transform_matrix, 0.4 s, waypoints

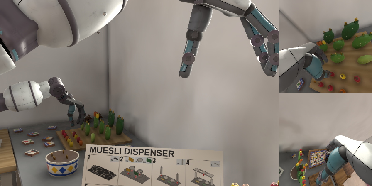R 696 -652 561, 8 -6 -99, 80 -59 10, 119, tips 21 -14 152, 30 130 154, 6 130 155. L 618 600 94, 1 1 -100, -79 -61 -1, 33, tips 21 -31 153, 33 -85 154, 9 -85 155. Camera 363 -1115 629, 34 92 -21, 94 -35 1
right matrix: 0.597 0.798 0.083 0.696 0.802 -0.594 -0.062 -0.652 0.000 0.104 -0.995 0.561; gripper: 0.119; thumb: 0.021 -0.014 0.152; index: 0.030 0.130 0.154; middle: 0.006 0.130 0.155
left matrix: 0.609 -0.794 0.008 0.618 -0.794 -0.608 0.005 0.600 0.000 -0.009 -1.000 0.094; gripper: 0.033; thumb: 0.021 -0.031 0.153; index: 0.033 -0.085 0.154; middle: 0.009 -0.085 0.155

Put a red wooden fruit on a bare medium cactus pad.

right matrix: 0.597 0.798 0.082 0.697 0.802 -0.594 -0.063 -0.651 -0.001 0.103 -0.995 0.560
left matrix: 0.716 -0.698 0.001 0.604 -0.698 -0.716 0.011 0.594 -0.007 -0.009 -1.000 0.066; index: 0.033 -0.085 0.155
